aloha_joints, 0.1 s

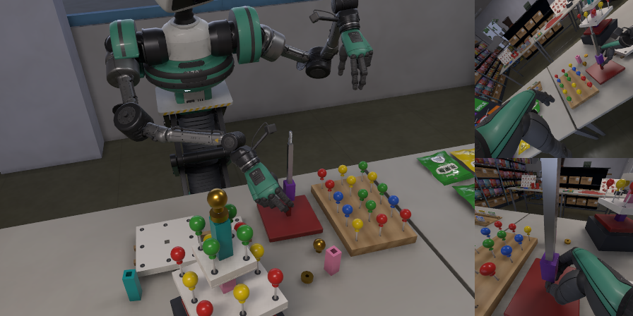R joints 67 3 -70 67 30 -49 81, 614 171 67, 4 55 -83, 100 -5 1, 7, tips 18 36 123, 24 59 126, 6 57 124, -10 43 56, -22 41 51. L joints 6 59 48 123 72 -106 9, 374 447 295, 0 0 -100, -100 -1 0, 96, tips 15 9 124, 23 -103 125, 6 -103 125, -10 -40 66, -22 -39 59. Torso joints 228. Base. Camera 1363 -95 754, -82 15 -56, 22 97 -6
[0.101, 1.031, 0.843, 2.150, 1.257, -1.854, 0.161, 1.00, 0.015, 0.009, 0.124, 0.023, -0.103, 0.125, 0.006, -0.103, 0.125, -0.010, -0.040, 0.066, -0.022, -0.039, 0.059, 1.176, 0.052, -1.229, 1.172, 0.529, -0.863, 1.416, 0.07, 0.018, 0.036, 0.123, 0.024, 0.059, 0.126, 0.006, 0.057, 0.124, -0.010, 0.043, 0.056, -0.022, 0.041, 0.051, 0.228, 0.000, 0.000, 0.000]

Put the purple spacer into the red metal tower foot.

[0.101, 1.032, 0.844, 2.151, 1.257, -1.855, 0.161, 1.00, 0.015, 0.010, 0.124, 0.023, -0.103, 0.125, 0.006, -0.103, 0.125, -0.010, -0.040, 0.066, -0.021, -0.039, 0.059, 1.175, 0.054, -1.229, 1.174, 0.532, -0.864, 1.413, 0.10, 0.018, 0.034, 0.123, 0.024, 0.060, 0.126, 0.006, 0.059, 0.123, -0.011, 0.042, 0.056, -0.021, 0.041, 0.052, 0.228, 0.000, 0.000, 0.000]
